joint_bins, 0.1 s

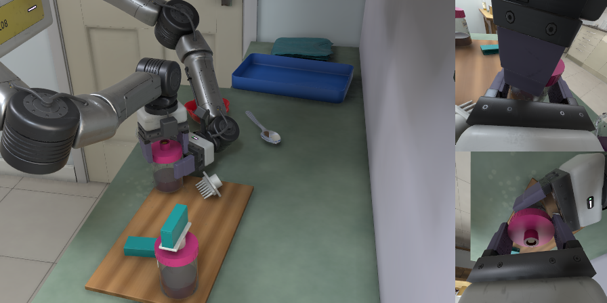R joints 67 32 -91 111 -113 84 -48, 431 -93 107, 0 1 -100, 78 62 1, 71. L joints 63 9 -115 59 6 68 -130, 433 -90 70, -53 -85 0, -85 53 1, 65. Torso joints 392. Base. Camera 745 -1005 690, -16 84 -53, 98 18 -1

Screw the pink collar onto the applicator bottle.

128 128 128 128 128 128 128 167 128 128 128 128 128 128 128 168 128 128 128 128
